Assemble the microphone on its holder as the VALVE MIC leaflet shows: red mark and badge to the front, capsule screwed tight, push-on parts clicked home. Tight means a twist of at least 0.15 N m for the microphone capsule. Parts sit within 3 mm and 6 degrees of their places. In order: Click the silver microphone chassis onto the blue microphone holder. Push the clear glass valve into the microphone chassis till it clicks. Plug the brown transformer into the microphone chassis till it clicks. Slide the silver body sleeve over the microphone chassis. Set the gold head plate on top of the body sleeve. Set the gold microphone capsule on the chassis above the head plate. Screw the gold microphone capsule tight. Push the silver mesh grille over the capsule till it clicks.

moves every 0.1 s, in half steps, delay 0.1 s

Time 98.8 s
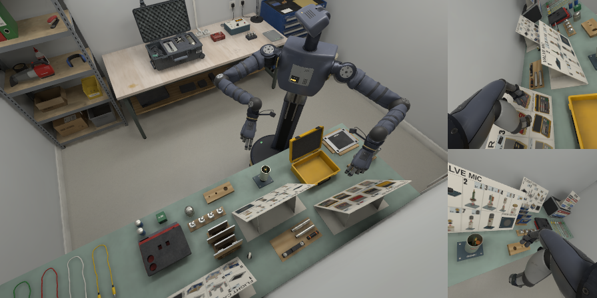C555 R531756440497600500471499404071t515504625i524589626m507590626r490540566l479539559e492720529 L657756394500600499558501581033t515479625i523426626m506435622r490460566l479461560e729719468

Lt500531499i494471499m500523461
Lt501525497i494478496m501512464
hold
Lm500501491
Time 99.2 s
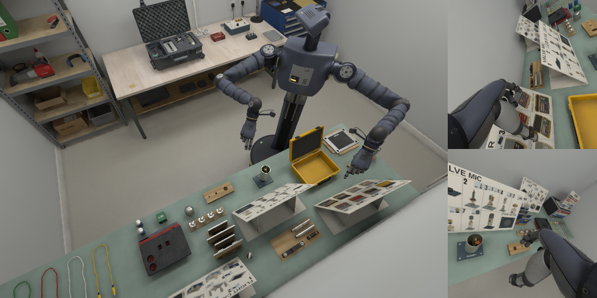C555 R531756440497600500471499404071t515504625i524589626m507590626r490540566l479539559e492720529 L657756394500600499558501581068t515510624i516396624m506457579r490460566l479461560e729719468

Lm500499495
hold
hold
hold
hold
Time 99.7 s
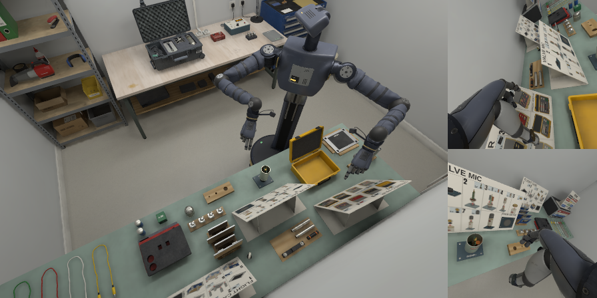C555 R531756440497600500471499404071t515504625i524589626m507590626r490540566l479539559e492720529 L657756394500600499558501581071t515512623i516395623m506456574r490460566l479461560e729719468

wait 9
R480500511500490500500 L533506505500490500500t499494502i499506502
R459500520501478498500 L568514508500480500500t499485501i499517499
R447498528499472497500 L587516514500474500500t500484499i500518496
R441498532499470497500 L595518515500472500500i500513493
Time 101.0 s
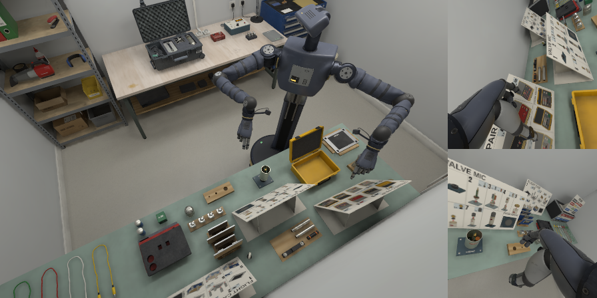C555 R524756444498600500484500401071t515504625i524589626m507590626r490540566l479539559e488720538 L669759395500600500547500588050t515499625i515411623m506456574r490460566l479461560e736710475

R438500531501468498500 L600520515500470500500t501495495
R439500527501468498500 L601522513500470500500t500496494
R444500525501472498500 L600522509500470500500t500496500i500503500
R454500522499476497500 L600520509500470500500t500490501i501510498m500500497r500500498l500499498
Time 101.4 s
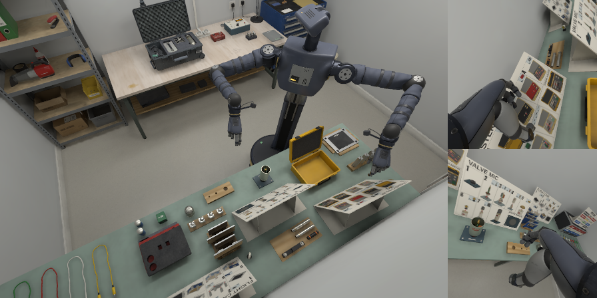C555 R511756450499600500507500400071t515504625i523589626m507590626r490540566l479539559e485718550 L691764398500600499526501597041t515492619i515415618m506456574r490460566l479461560e741692485

R473500513499486497500 L601520513500470500500t499499498i500500499m501500500r500501500l500499500
R491500505500496500500 L602522514500470500500m500500501
L601522511501470498500t500504496r500500501l500500501
L601522511503470499500
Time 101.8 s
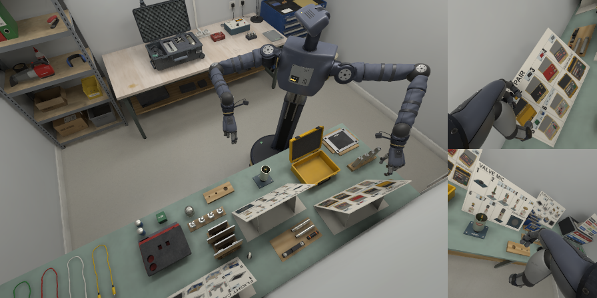C555 R507756452500600500513500401071t515504625i523589626m507590626r490540566l479539559e484717553 L713768401500600499503501600039t515490617i515416617m506456574r490460566l479460560e741682491

R501500498 L601522511500470500500
L599524512500470500500t500501500
L592532512500472500500
L582548510500476500500
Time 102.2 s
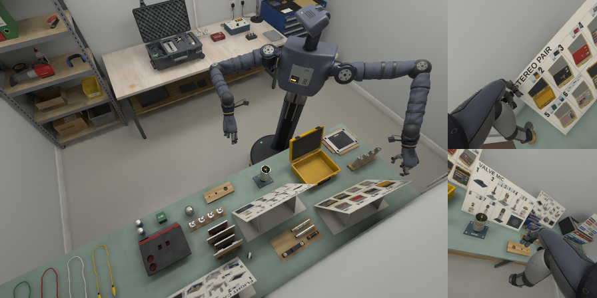C555 R507756452500600500513500401071t515504625i523589626m507590626r490540566l479539559e484717553 L735774404500600500481500598040t515491617i515416617m506456575r490460566l479460560e741680492

L566570508501480498500
L552586506501484498500
L543594505500486500500
L542594504500488500500
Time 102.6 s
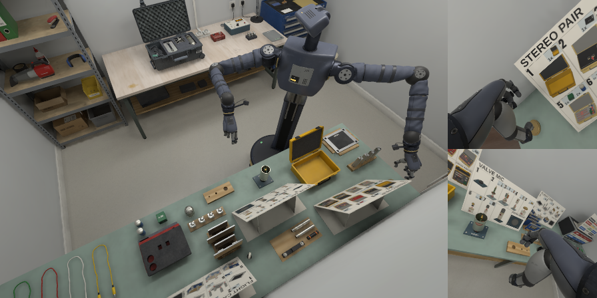C555 R507756452500600500513500401071t515504625i523589626m507590626r490540566l479539559e484717553 L748792405499600500468500595040t515491617i515415617m506456575r490460566l479460560e742690488

L542592504499488497500
L542592504499486497500
L542594504500486500500
L542592504500488500500
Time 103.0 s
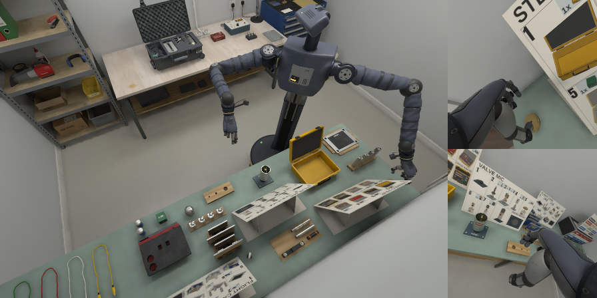C555 R507756452500600500513500401071t515504625i523589626m507590626r490540566l479539559e484717553 L757813406499600500459500591040t515491617i515415617m506456575r490460566l479460560e740706482

L535580504499490497500
L529564503499492497500
L517534501500494500500
L505510498
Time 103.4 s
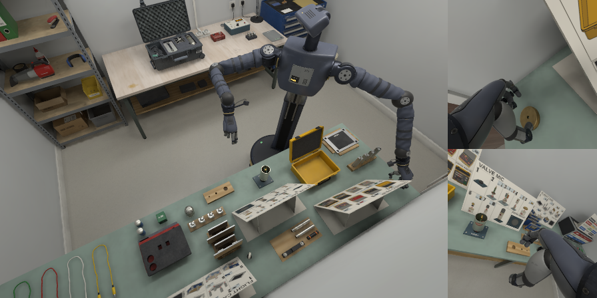C555 R507756452500600500513500401071t515504625i523589626m507590626r490540566l479539559e484717553 L763827407499600500454499589040t515491617i515415617m506456575r490460566l479460560e737718478

L501498498
hold
hold
hold
L503510508
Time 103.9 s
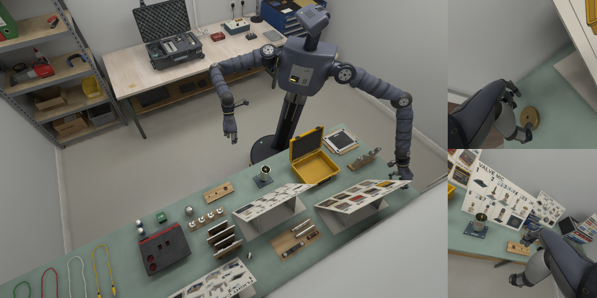C555 R507756452500600500513500401071t515504625i523589626m507590626r490540566l479539559e484717553 L763827407500600500453500588040t515491617i515415617m506456575r490460566l479460560e736718478

L506520518
L505532519
L507538516498500499500
L503536510
